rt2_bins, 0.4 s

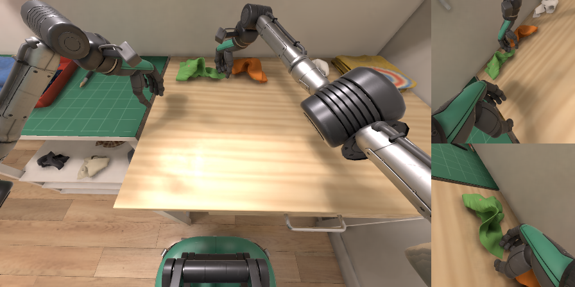R 782 -33 22, 1 0 -100, 82 57 1, 29, tips 15 25 124, 21 69 125, 4 69 125, -12 70 121, -28 72 109. L 571 186 65, 0 -1 -100, -94 35 0, 42, tips 15 -18 124, 21 -75 125, 4 -75 125, -12 -76 121, -28 -78 110. Base. Head 0 38. Camera 218 0 345, 56 0 -83, 0 -100 0

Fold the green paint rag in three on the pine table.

0 128 128 123 128 128 128 178 128 129 128 128 128 128 128 128 128 128 128 128 128 128 128 128 128 128 128 128 128 144 128 128 128 128 128 128 128 128 128 128 128 128 128 128 128 128 128 128 128 128
